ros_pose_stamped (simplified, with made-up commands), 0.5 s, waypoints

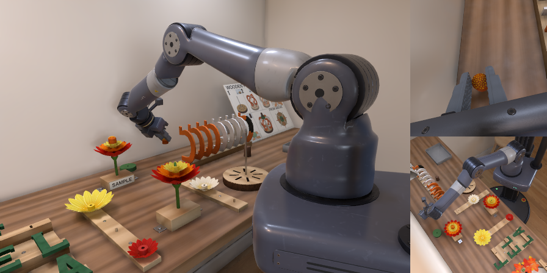R 629 -400 885, -13 -71 -69, -98 18 1, 23. Base. Camera 94 500 1154, 36 -90 -25, -93 -36 -4
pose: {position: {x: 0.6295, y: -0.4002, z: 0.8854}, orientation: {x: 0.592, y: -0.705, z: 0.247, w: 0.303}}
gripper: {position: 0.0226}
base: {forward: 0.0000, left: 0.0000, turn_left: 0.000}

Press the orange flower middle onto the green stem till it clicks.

pose: {position: {x: 0.6337, y: -0.2983, z: 0.9466}, orientation: {x: 0.655, y: -0.648, z: 0.275, w: 0.276}}
gripper: {position: 0.0000}
